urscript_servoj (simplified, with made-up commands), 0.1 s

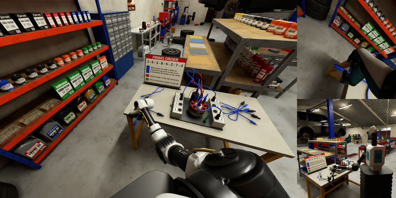R joints 28 6 72 32 -73 -47, 566 -208 30, 1 -1 -100, 73 69 0, 19, tips 17 23 106, 17 70 108, 6 44 74, -10 40 66, -22 39 60. Torso joints 435. Base. Head -30 42. Camera 66 -45 725, 64 -37 -67, -50 -87 0
servoj([0.4903, 0.1105, 1.2524, 0.5532, -1.2793, -0.8245])
rq_move(205)
set_thumb([0.017, 0.023, 0.106])
set_index([0.017, 0.070, 0.108])
set_middle([0.006, 0.044, 0.074])
set_ring([-0.010, 0.040, 0.066])
set_little([-0.022, 0.039, 0.060])
set_torso([0.435])
set_base([0.000, 0.000, 0.0000])
set_head([-0.5227, 0.7354])

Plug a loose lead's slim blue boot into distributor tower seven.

servoj([0.4916, 0.1102, 1.2467, 0.5531, -1.2743, -0.8269])
rq_move(204)
set_thumb([0.017, 0.023, 0.107])
set_middle([0.006, 0.044, 0.075])
set_ring([-0.010, 0.040, 0.065])
set_little([-0.021, 0.039, 0.060])
set_base([0.000, 0.000, -0.0004])
